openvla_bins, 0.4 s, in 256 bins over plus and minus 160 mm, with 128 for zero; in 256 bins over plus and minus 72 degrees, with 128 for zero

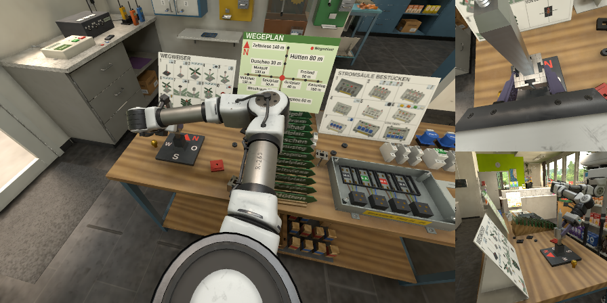R -220 -110 739, 15 -9 99, 98 15 -13, 48. Base. Camera 1463, 0 -65 -76

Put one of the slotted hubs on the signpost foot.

128 147 150 128 128 128 88 128 128 128
